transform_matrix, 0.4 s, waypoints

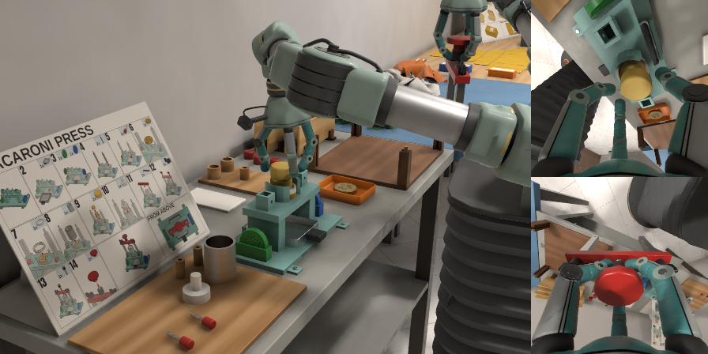R 275 -297 337, 0 0 -100, 24 97 0, 20, tips 0 -19 146, 15 8 145, -16 8 145. L 526 44 158, -13 -4 -99, 98 -12 -12, 49, tips 0 63 147, 12 -8 147, -17 -9 146. Base. Camera 102 1189 620, 36 -86 -37, -92 -39 0
right matrix: -0.971 0.240 -0.002 0.275 0.240 0.971 0.004 -0.297 0.003 0.004 -1.000 0.337; gripper: 0.020; thumb: 0.000 -0.019 0.146; index: 0.015 0.008 0.145; middle: -0.016 0.008 0.145
left matrix: 0.119 0.985 -0.128 0.526 0.992 -0.124 -0.038 0.044 -0.053 -0.123 -0.991 0.158; gripper: 0.049; thumb: 0.000 0.063 0.147; index: 0.012 -0.008 0.147; middle: -0.017 -0.009 0.146
base: 0.000 0.000 0.000

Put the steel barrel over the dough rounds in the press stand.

right matrix: -0.971 0.240 -0.001 0.274 0.240 0.971 0.004 -0.297 0.002 0.004 -1.000 0.340; gripper: 0.035; thumb: 0.002 0.019 0.118; index: -0.023 -0.019 0.104; middle: 0.020 -0.017 0.110
left matrix: 0.120 0.987 -0.108 0.538 0.992 -0.123 -0.027 0.085 -0.040 -0.104 -0.994 0.173; gripper: 0.044; thumb: 0.000 0.062 0.147; index: 0.012 -0.007 0.147; middle: -0.012 -0.007 0.147
